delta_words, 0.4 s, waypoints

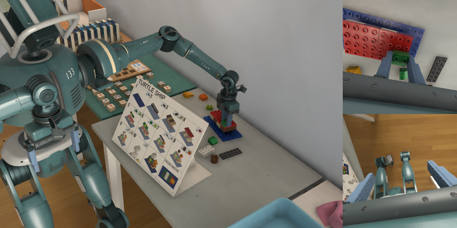R -301 683 784, 0 100 0, -73 0 -69, 110. L 248 967 1346, 3 100 1, 39 0 -92, 31. Base. Camera 1795, 1 57 82, 100 -1 0

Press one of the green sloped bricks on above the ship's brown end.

R right 3 away 1 tipaway 0 L right 0 open 10 B500500500
